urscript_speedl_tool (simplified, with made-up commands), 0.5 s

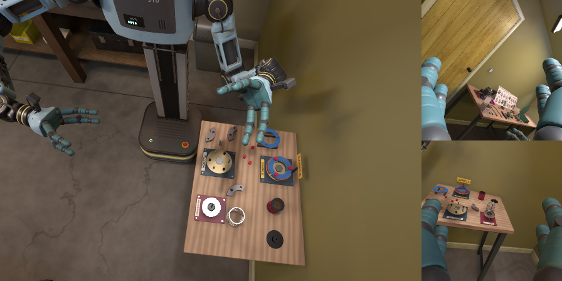R -313 599 303, 97 7 -25, -22 -29 -93, 112, tips 19 -66 131, 19 66 131, -19 66 131, -19 -66 131. L 103 415 264, -49 -28 -82, -51 -67 54, 112, tips 19 66 131, 19 -66 131, -19 -66 131, -19 66 131. Base. Camera 906, 8 90 43, 100 -9 0

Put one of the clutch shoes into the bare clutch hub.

right: speedl(in_tool([0.000, 0.000, 0.000, 0.00, 0.00, 0.00]), a=5)
right: rq_move(0)
right: set_thumb([0.000, 0.000, 0.000])
right: set_index([0.000, 0.000, 0.000])
right: set_middle([0.000, 0.000, 0.000])
right: set_ring([0.000, 0.000, 0.000])
left: speedl(in_tool([-0.044, -0.323, -0.051, 0.16, 0.95, -1.58]), a=5)
left: rq_move(0)
left: set_thumb([0.000, 0.000, 0.000])
left: set_index([0.000, 0.000, 0.000])
left: set_middle([0.000, 0.000, 0.000])
left: set_ring([0.000, 0.000, 0.000])
set_base([0.000, 0.000, 0.000])
